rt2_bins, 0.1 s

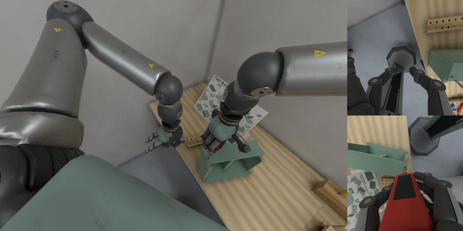R 394 -12 342, -1 0 -100, -78 62 0, 36, tips 0 -25 144, 23 27 146, 0 29 145, -23 10 143. L 350 156 258, 0 0 -100, 50 -86 -1, 16, tips 0 18 145, 23 -103 129, 0 -16 147, -23 -102 129. Base. Camera 122 34 777, 58 27 -77, 43 -90 0

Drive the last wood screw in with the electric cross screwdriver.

0 128 128 128 128 128 128 214 128 128 128 128 128 128 128 128 128 128 128 128 128 128 128 128 128 128 223 128 128 128 128 128 128 128 128 128 128 128 128 128 128 128
